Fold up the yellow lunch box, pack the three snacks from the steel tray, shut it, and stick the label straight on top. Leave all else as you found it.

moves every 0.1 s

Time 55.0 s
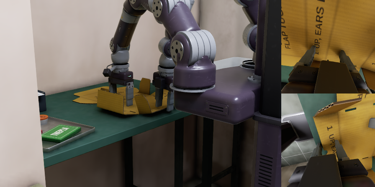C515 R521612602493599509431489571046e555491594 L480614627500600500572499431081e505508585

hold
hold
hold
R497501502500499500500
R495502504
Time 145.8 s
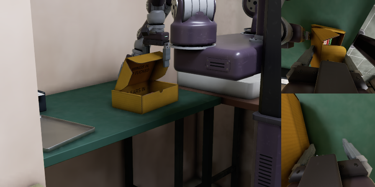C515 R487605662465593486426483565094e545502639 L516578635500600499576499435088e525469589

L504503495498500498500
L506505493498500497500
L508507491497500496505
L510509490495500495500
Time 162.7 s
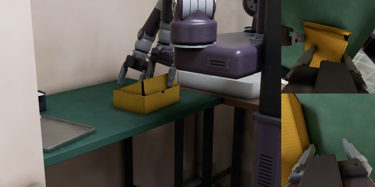C515 R488606659466593486426483565094e545501637 L518594630484598513575520437086e531475591

hold
hold
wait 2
L501503497497502496500
L502504495493503493500
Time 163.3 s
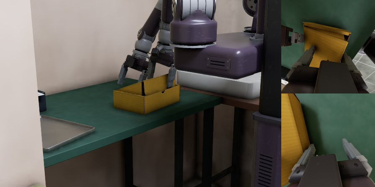C515 R488606659466593486426482564094e545501637 L519594630486598512575518436087e531475591

R500499499 L504506493492502491500
L506508492492501490500
L506509492491500490500
L506508492492500491507
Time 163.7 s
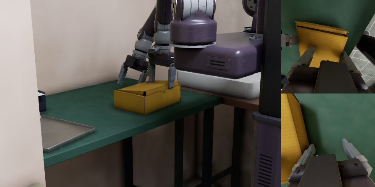C515 R488606659466593486426483565094e545501637 L520596628498600501575502434087e527477594

L505507494495500494500
L503508497
hold
hold
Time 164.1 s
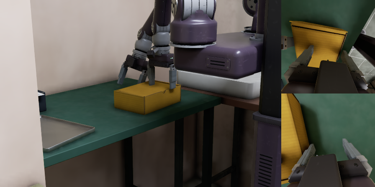C515 R488605659466593486426482565094e545501637 L521598628501600499575498434094e527479594

hold
R495493512500501500500 L502493497
R492484524 L501481496498500498495
R502473524 L497475495500500499500
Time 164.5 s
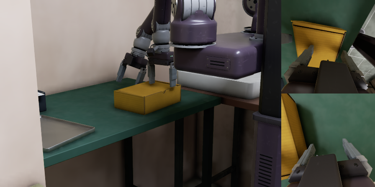C515 R486603664465593486426483565094e546501639 L521594627502600498575497434088e527476593

R517465518500501500495 L492475490501500501490
R526461514 L487480485502500503500
R530464510499501500475 L483485482503500504491
R534472501496501500500 L480487481504500504500
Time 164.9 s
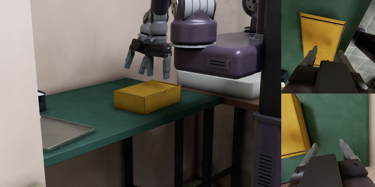C515 R496588671465593486427483566064e553488642 L516586622498600501575502434069e525468587

R539479491494500500468 L479488481504499505490
R542486482492499500500 L480488481503499505500
R543490477492499499466 L480487481503500505490
R544492475491499499500 L480487480504500505500
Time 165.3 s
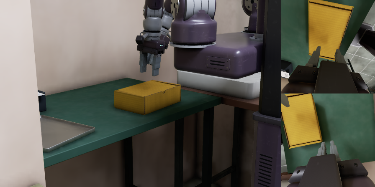C515 R513581665464591477427489568001e563477642 L507581614492599507575511435049e521461580

R541494476491499500500 L482489482504500504500
R525496484 L489493488502500503500
R509499493 L496497496
hold
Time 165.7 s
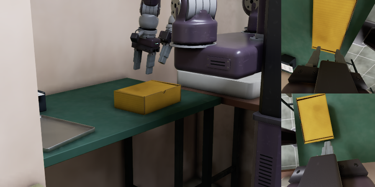C515 R524579659464588470427493568000e569473641 L502578609488599511574516435049e520458575

hold
L500499499
hold
hold
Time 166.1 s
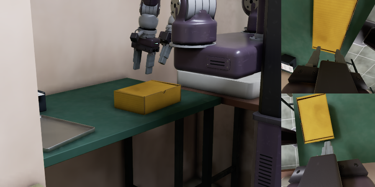C515 R524580659465588470427494568000e569473641 L502578609488599510574516435049e520458575

hold
hold
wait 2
R501499500
hold
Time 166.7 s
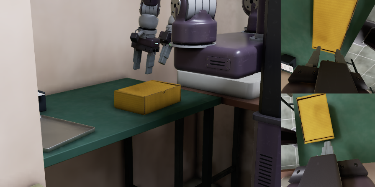C515 R524580659465588470427494568000e569473641 L502578609488599510574516435049e520458575

hold
hold
L498500500501500500500
L489502504503500501500
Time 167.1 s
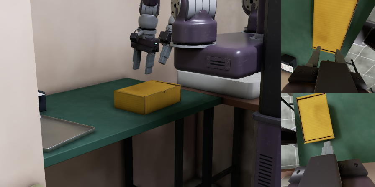C515 R524580659465588470427494568000e569473641 L501578610487599511574517435049e520458575

L472504510506501502500
L450507514509501503500
L428509514512502505500
L410509510515502509500
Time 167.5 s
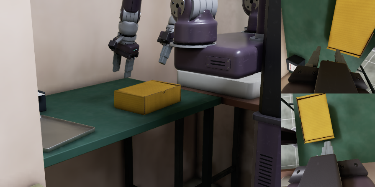C515 R524580659465588470427494568000e569473641 L477582616483595526571530437049e507463576

L397508499515502512500
L390505484515502515500
L392504469514502517500
L402503458511501518500
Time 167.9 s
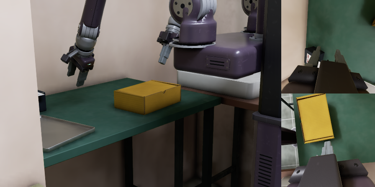C515 R524580659465588470427494568000e569473641 L433586608466583545561556443049e484475566

L417502453509501517500
L437501455506500515500
L459501465504499511500
L479499480502499507500
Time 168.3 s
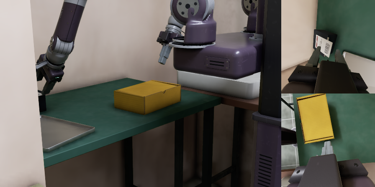C515 R524580659465589470427494568000e569473641 L409587592453572552550570448049e471485551

L492498492
hold
hold
hold
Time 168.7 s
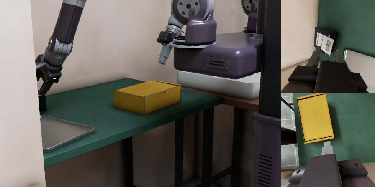C515 R524580659465588470427494568000e569473641 L408587591451571552548571449049e470486550

L501499499
R501499499
hold
L502498500
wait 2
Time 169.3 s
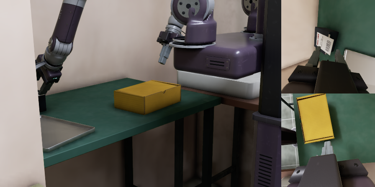C515 R524580659465588470427494568000e569473641 L408587591451571552549571449049e470486550

hold
L495505504
L490511509
L487514511500499500500
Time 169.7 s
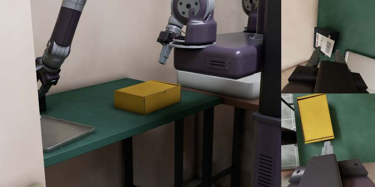C515 R524580659465588470427494568000e569473641 L405590594452571552549571449049e469489551

L487513510
L489511508
L492509507
L496505504
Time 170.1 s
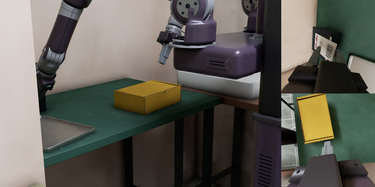C515 R524580659465588470427494568000e569473641 L401596597451571551549571449049e467497553

hold
hold
L502498500500500500464
hold
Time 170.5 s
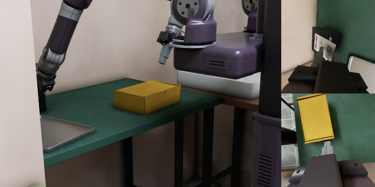C515 R524580659465588470427494568000e569473641 L402596597452571551550570449017e467497554

hold
hold
hold
hold
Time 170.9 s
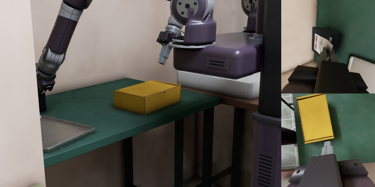C515 R523580659465588470427494568000e569473641 L401596598451571551549570449013e467497554

R502499499500500500500 L501498499
hold
hold
hold
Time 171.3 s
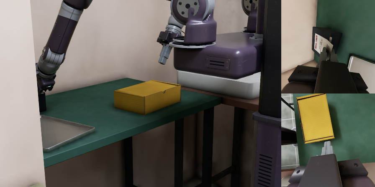C515 R524580659465589469427494568000e569473641 L401596598451571551549571449013e466497554

hold
hold
L502499499500500500497
hold
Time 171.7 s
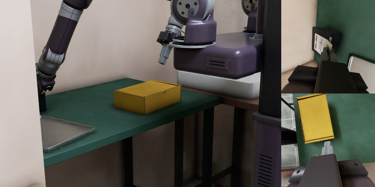C515 R524580659465589469427494568000e569473641 L401596597451571551549571449010e466497554

L501499500500500500497
hold
L502501499500500500497
hold
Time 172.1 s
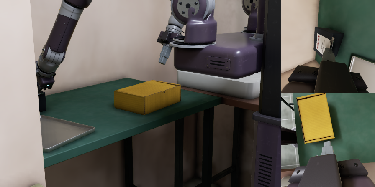C515 R524580659465588469427494568000e569473641 L400594598450570552548572450000e467497554

hold
hold
L503504498
L503499498
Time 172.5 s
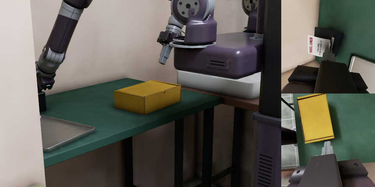C515 R524580659465588469427494568000e569473641 L400594598450570552548572450000e467497554

L504490497
L505469496
L506451496
L513446496
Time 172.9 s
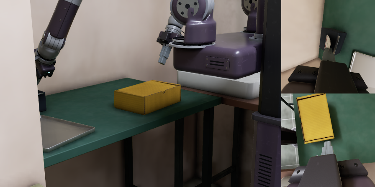C515 R524580659465589469427494568000e569473641 L402580596451570551549571449000e469486552

L521451498
L536468504500499500500
L549486510
L555497512500499499500
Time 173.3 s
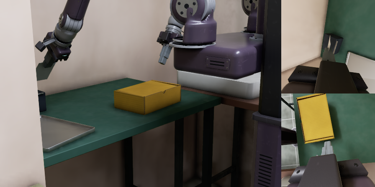C515 R524580659465589469427494568000e569473641 L418569599450570550549571450000e480471552

L557501511500499499500
L557502511500499500500
L557502511500499500500
L557501511500499499500
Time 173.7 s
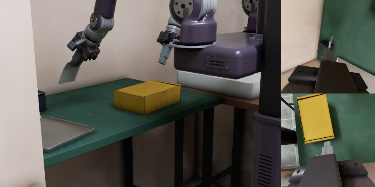C515 R524580659465589469427494568000e569473641 L442570603449570549551571451000e493466557

L556501511500499499500
L556502511500499500500
L556502511500499500500
Re500501499 L557502511500499499500e531496521
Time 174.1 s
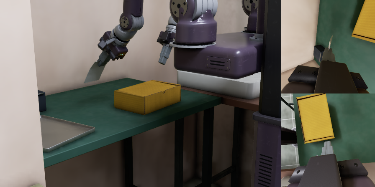C515 R524580659465588469427494568000e569473641 L462570607448571548551571452000e506463564

L558502511500499499500
L556502511500499500500
L556502511500499500500
L556502511501499499500
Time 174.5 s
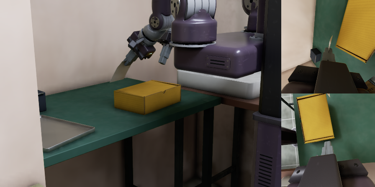C515 R524580659465588469427494568000e569474641 L489571613447571547552571453000e522462572

L555503513501499499500
L551508521
R500499499 L544511527
L527508520500500499500
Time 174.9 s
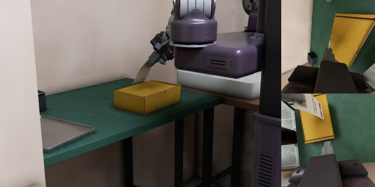C515 R524580659465588469427494568000e569474641 L509574622446570546553571454000e539465579

hold
hold
L500499498
L501499499500500500500
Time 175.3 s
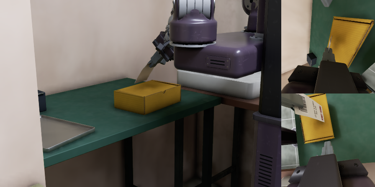C515 R524580659465588469427494568000e569474641 L510575623447571546554571454000e541466580

hold
hold
hold
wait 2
L499499498
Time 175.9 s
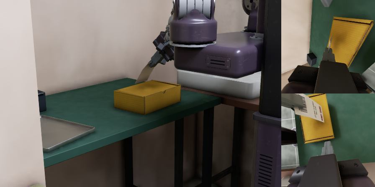C515 R524580659465588469427494568000e569474641 L510575623447571546554571454000e541466580

L498499498
hold
hold
hold
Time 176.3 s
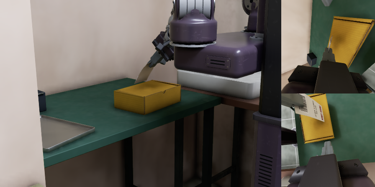C515 R524580659465588469427494568000e569474641 L509575623447571546554571454000e541466580

R490502488500499500500 L499509498
R480506477 L498518497
R474509471 L500521496499500499500
R473509470 L504518495499500498500
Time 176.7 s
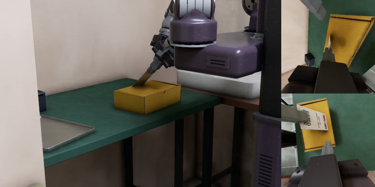C515 R515583650465589469426495567000e564475638 L509582622447572545554570453000e540471583

R474509469 L506517493498500498500
R475510468 L506517493498500498500
R476511470 L506516494499500498500
R477512473500500500500 L506517495499500498500
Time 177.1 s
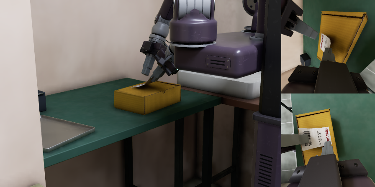C515 R505587639465589469426494567000e556478631 L511588620449574544556567452000e542477586

R481513478 L504516496499500498500
R486514484 L503514497
R492514490 L502507498
R496513494 L501502498
